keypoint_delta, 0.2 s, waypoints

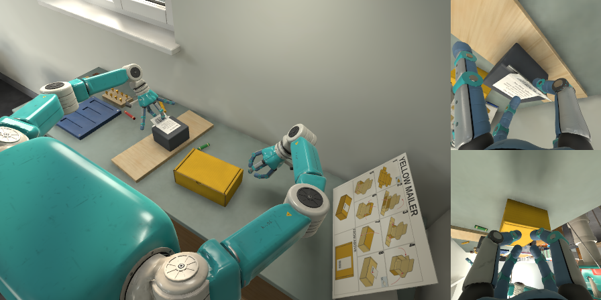R 127 753 634, -59 80 6, -64 -42 -64, 24, tips 0 -19 123, 18 0 123, 0 18 123, -18 0 123. L -263 783 948, 44 88 -20, -68 47 57, 32, tips 0 24 123, 95 0 110, 0 -22 123, -95 0 110. Base. Camera 1699, 2 72 70, 100 -3 0

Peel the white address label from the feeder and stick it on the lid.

R500500500503502503497498497t500500500i500500500m500501500r500500500 L501496500505497496495504504t500496500i502500499m500505500r498500499 B500500500
